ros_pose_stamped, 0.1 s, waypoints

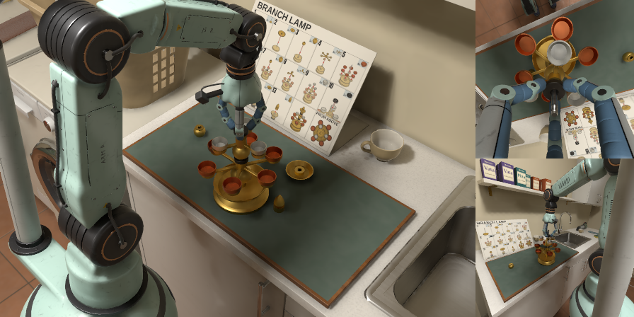R 360 -5 233, 0 0 -100, 77 64 0, 29, tips 0 -23 147, 18 11 146, -20 12 146. Base. Camera -315 -627 1014, 53 49 -69, 68 -73 0
pose: {position: {x: 0.3601, y: -0.0048, z: 0.2329}, orientation: {x: 0.426, y: 0.905, z: 0.002, w: 0.001}}
gripper: {position: 0.0287}
thumb: {thumb_x: 0.0000, thumb_y: -0.0226, thumb_z: 0.1468}
index: {index_x: 0.0184, index_y: 0.0112, index_z: 0.1464}
middle: {middle_x: -0.0196, middle_y: 0.0117, middle_z: 0.1465}
base: {forward: 0.0000, left: 0.0000, turn_left: 0.000}

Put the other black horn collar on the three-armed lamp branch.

pose: {position: {x: 0.3597, y: -0.0043, z: 0.2203}, orientation: {x: 0.427, y: 0.904, z: -0.001, w: -0.005}}
gripper: {position: 0.0150}
thumb: {thumb_x: 0.0000, thumb_y: -0.0226, thumb_z: 0.1463}
index: {index_x: 0.0179, index_y: 0.0108, index_z: 0.1459}
middle: {middle_x: -0.0192, middle_y: 0.0112, middle_z: 0.1460}
base: {forward: -0.0003, left: 0.0008, turn_left: 0.001}
